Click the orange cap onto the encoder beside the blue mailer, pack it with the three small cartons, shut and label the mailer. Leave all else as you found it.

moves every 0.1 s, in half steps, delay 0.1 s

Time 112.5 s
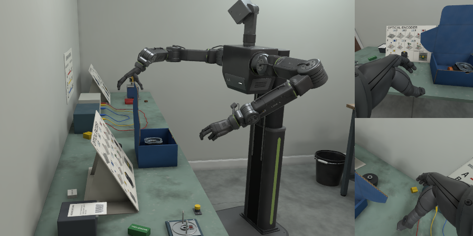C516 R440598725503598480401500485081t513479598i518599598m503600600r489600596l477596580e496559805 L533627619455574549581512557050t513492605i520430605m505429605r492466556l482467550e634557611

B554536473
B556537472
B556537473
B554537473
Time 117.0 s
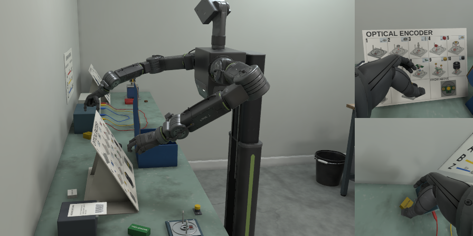C516 R388629725489597477410500544043t513502604i513577605m505537563r491534556l482532550e472571774 L467627580466574558591512539050t513492605i520430605m505429605r492466556l482467550e564557551

R483578560497530502500
R490552541498520501500
hold
hold
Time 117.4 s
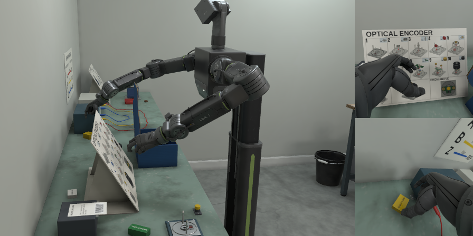C516 R385641734485596477418500557043t513502604i513577605m505537563r491534556l482532550e472577773 L467627580466574558591511539050t513492605i520430605m505429605r492466556l482467550e564557551

R502502503
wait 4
R502498499
hold
hold
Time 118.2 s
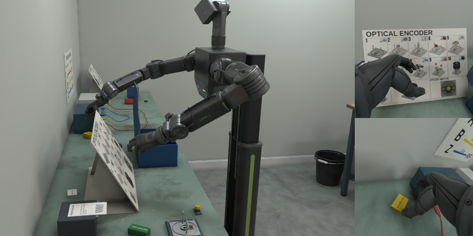C516 R385642735484596478418500558043t513502604i513577605m505537563r491534556l482532550e472578772 L467627580466574558591511539050t513492605i520430605m505429605r492466556l482467550e564557551

hold
R500516500
R496534501500502500500
R493556500
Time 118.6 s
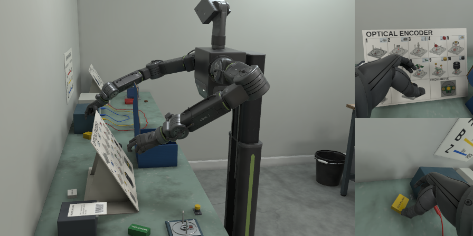C516 R385643735484596478418500558043t513502604i513577605m505537563r491534556l482532550e472578772 L467627580466574558591512539050t513492605i520430605m505429605r492466556l482467550e564557551

R491566501500504500500
R492572499
R492570499
R493562497
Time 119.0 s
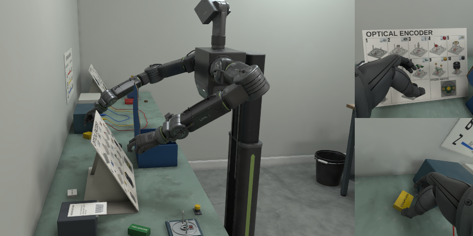C516 R383654734484596478419500559043t513502604i513577605m505537563r491534556l482532550e471583767 L467627579466574558591511539050t513492605i520430605m505429605r492466556l482467550e564557551

R494552495e490522461
R495544493e491520462
R495534493
hold
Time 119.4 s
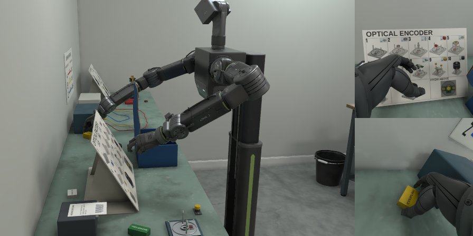C516 R382663733484596478419500559043t513502604i513577605m505537563r491534556l482532550e469588761 L467627580466574558591511539050t513492605i520430605m505429605r492466556l482467550e564557551

hold
hold
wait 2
Rt500505500i500494500
hold
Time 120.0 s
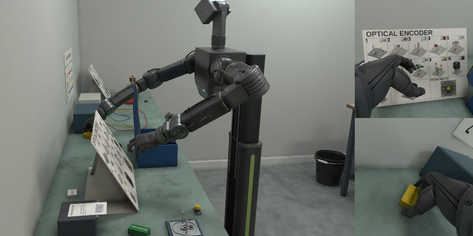C516 R382665733484596478419500559043t513502604i513577605m505537563r491534556l482532550e469589759 L467627580466574558591511539050t513492605i520430605m505429605r492466556l482467550e564557551

Ri500494500
Rt500504500i500494500
Rt499504500i499494500
Ri500495500
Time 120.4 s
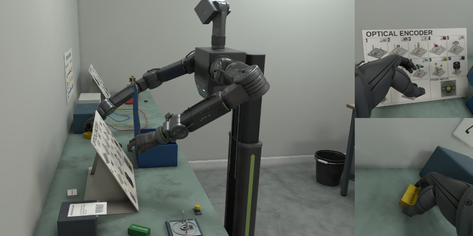C516 R382665733484596478419500559034t513507604i513570605m505537563r491534556l482532550e469589759 L467627580466574558591511539050t513492605i520430605m505429605r492466556l482467550e564557551

Rt500501500i500498500
Rt501505500i501494500m500500499r500500499l500501499
Rt501511499i501490499m500500497r500500497l501500498
Rt501512499i501488499l501500498
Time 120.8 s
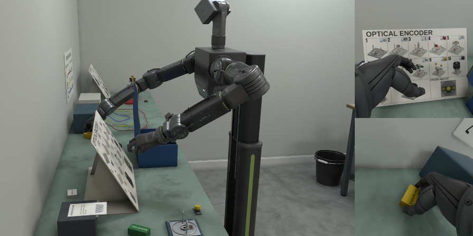C516 R382665733484596478419500559032t513508604i513567605m505537562r491534556l482533550e469589759 L467627580466574558591511539050t513492605i520430605m505429605r492466556l482467550e564557551

R503494500t501514499i501487498m500500497l501500498
R503484500m500500497r500500498l501500498
R504466502r500500498l501500498
R509446503t500513499m500500497r500500498l500500498
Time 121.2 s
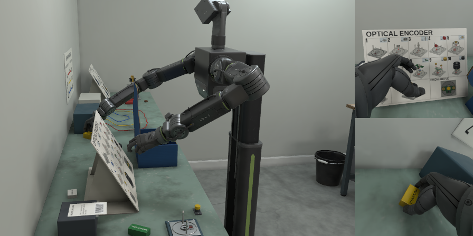C516 R382664733484596478419500559030t513509604i513566605m505537559r491534553l483533547e469589759 L467627580466574558591511539050t513492605i520430605m505429605r492466556l482467550e564557551

R515428504
R521414505m500500498r500500498l500500498
R523412506m500500498r500500498
R523416506e512456545
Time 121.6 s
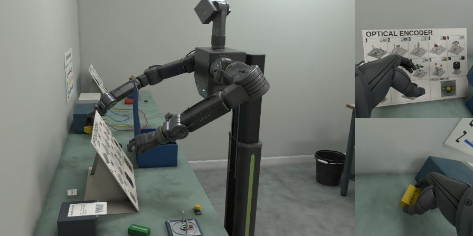C516 R383654733484596478419500559030t513509605i513566605m505537556r492534551l482533545e470584766 L467627580466574558591511539050t513492605i520430605m505429605r492466556l482467550e564557551

R519436503m500500498r500501498l500501499
R512460504
hold
hold
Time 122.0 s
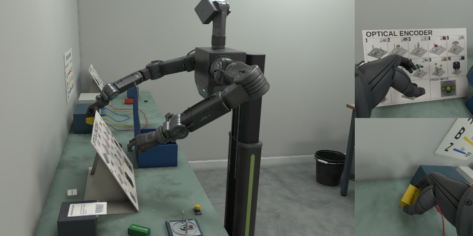C516 R386643734484596478419500559030t513509605i513566605m505537554r492535549l482534544e472578772 L467627580466574558591512539050t513492605i520430605m505429605r492466556l482467550e564557551

R503498500t501513499m500501499r500501499l500501499
hold
R502494503
R500474514
R496450529
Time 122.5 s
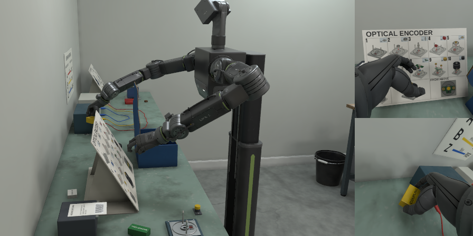C516 R387642734484596478419500559031t513509605i513566605m505538552r492536548l482535543e472578772 L467627580466574558591511539050t513492605i520430605m505429605r492466556l482467550e564557551

R491436557
R486434581
R485450594
R484468592
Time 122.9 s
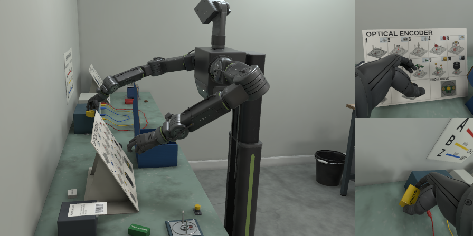C516 R385634741484596478419500559031t513509605i513566605m505538552r492536548l482535543e474574777 L467627580466574558591511539050t513492605i520430605m505429605r492466556l482467550e564557551

R490482566e510486518
R495492538
hold
hold
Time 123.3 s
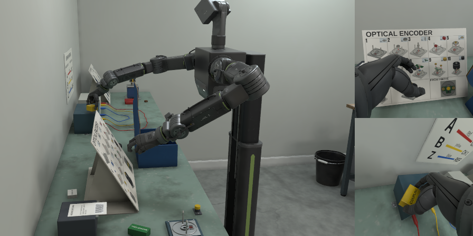C516 R383630753484596478419500559031t513509605i513566605m505538552r492536548l482535543e477572780 L467627580466574558591512539050t513492605i520430605m505429605r492466556l482467550e564557551

hold
hold
B497503500
B490512499
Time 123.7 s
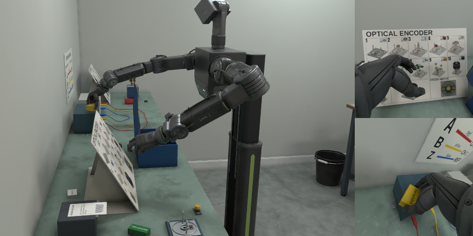C516 R383630754484596478419500559031t513509605i513566605m505538552r492536548l482535543e477571781 L467627580466574558591511539050t513492605i520430605m505429605r492466556l482467550e564557551

B481525498
B473535498
B469541498
B468541497
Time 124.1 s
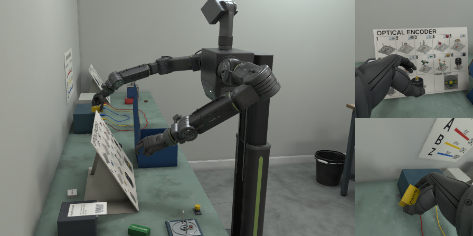C516 R394630745484596478420500559031t513509605i513566605m505538552r492536548l482535543e486571774 L477627571466575558591511539050t513492605i520430605m505429605r492466556l482467550e573556544

B472536497
B480525498
B491513499
R494508509
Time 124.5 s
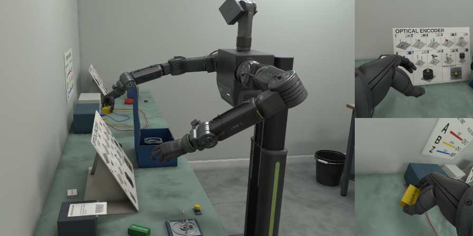C516 R409629734483596479420499560031t513509605i513566605m505538552r492536548l482535543e501571761 L491627558466574558592512538050t513492605i520430605m505429605r492466556l482467550e586557531

hold
hold
hold
hold
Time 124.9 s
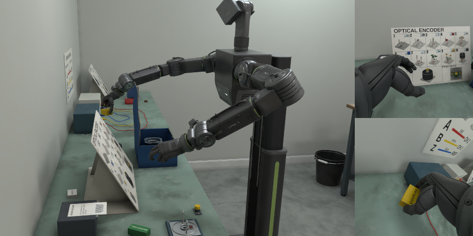C516 R407631735484596478420500560031t513509605i513566605m505538552r492536548l482535543e502571760 L489627560467575558592511538050t513492605i520430605m505429605r492466556l482467550e587557530

hold
hold
hold
hold
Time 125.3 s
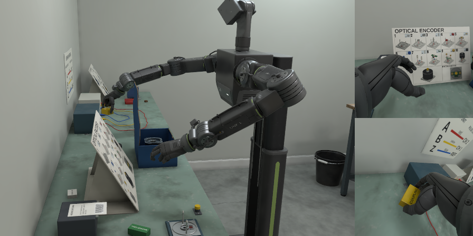C516 R408630734484596478420500560031t513509605i513566605m505538552r492536548l482535543e502571760 L490627559467574558592511538050t513492605i520430605m505429605r492466556l482467550e587557530

hold
hold
hold
hold
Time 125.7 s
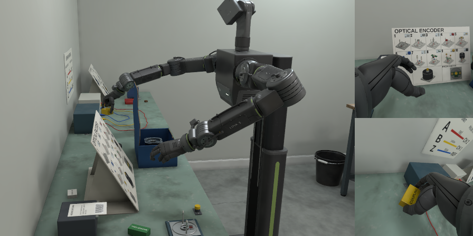C516 R408630734484596478420500560031t513509605i513566605m505538552r492536548l482535543e502571760 L490627559467574558592512538050t513492605i520430605m505429605r492466556l482467550e587557530

hold
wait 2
R531498493500492500500
R564498487500484500500
R598498480500474500500
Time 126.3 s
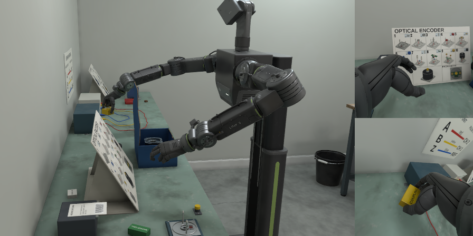C516 R410630734484596478419500559031t513509605i513566605m505538552r492536548l482535543e503571761 L490627559467574558592511538050t513492605i520430605m505429605r492466556l482467550e587557530

R621498474500470500500
R633500471500466500500
R639500469499464498500
R641500468499462498500
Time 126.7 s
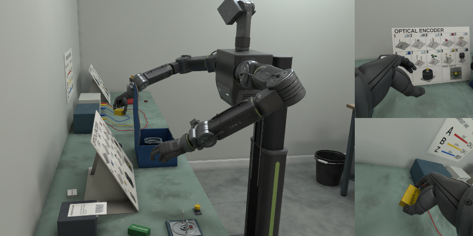C516 R428630730487596476411499545031t513509605i513566605m505538552r492536548l482535543e514570771 L490627560467574558592512538050t513492605i520430605m505429605r492466556l482467550e587557530

R641498468499462498500
R640500466499462498500
R637500463499462498500t502513499r500501499
R621502450499462498500
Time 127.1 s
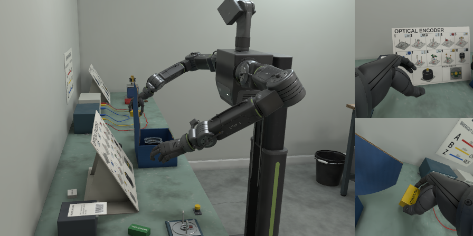C516 R450630725492596474403499525031t513509605i513566605m505538552r492536548l482535543e528566780 L490627559467574558592512538050t513492605i520430605m505429605r492466556l482467550e587557530

R600502430499462498500
R569504403498462497500
R544504381499462498500e446522479
R527506367499462498500e423530463 Le500502500
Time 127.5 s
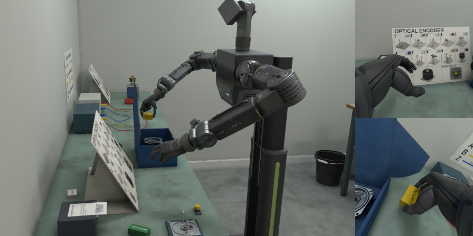C516 R466630713498596473400500505031t514509605i513566605m505538552r492536547l482535543e533565782 L490627559467574558592512538050t513492605i520430605m505429605r492466556l482467550e587557530

R518506361499462498500e408534452
R517506359499464498500e404536443
R517504359498464501500e404536433
R518504361498464501500
